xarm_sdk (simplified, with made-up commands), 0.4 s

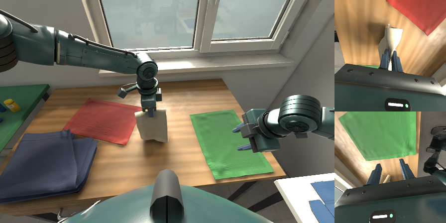R 381 -241 938, 33 13 -94, -94 -7 -34, 50. L 508 64 933, 8 0 -100, 99 10 8, 9. Base. Head 0 46. Camera 110 0 1349, 70 0 -72, 0 -100 0
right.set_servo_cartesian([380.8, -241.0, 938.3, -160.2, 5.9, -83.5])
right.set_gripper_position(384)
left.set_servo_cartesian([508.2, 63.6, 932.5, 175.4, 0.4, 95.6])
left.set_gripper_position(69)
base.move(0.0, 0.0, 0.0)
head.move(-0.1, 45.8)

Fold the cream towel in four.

right.set_servo_cartesian([380.8, -240.9, 938.2, -160.2, 5.9, -83.5])
left.set_servo_cartesian([483.0, 61.1, 912.8, 169.9, 0.5, 95.7])
left.set_gripper_position(36)
base.move(0.1, 0.0, 0.0)
